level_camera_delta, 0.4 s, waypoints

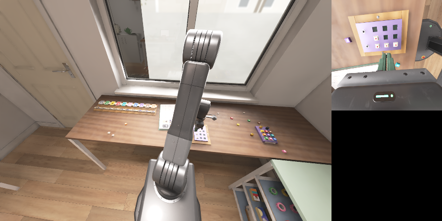R 220 662 481, 0 100 0, -10 0 -99, 3. Base. Camera 739, 0 70 72, 100 0 0

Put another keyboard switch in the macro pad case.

R548513494500500499497 B500500500
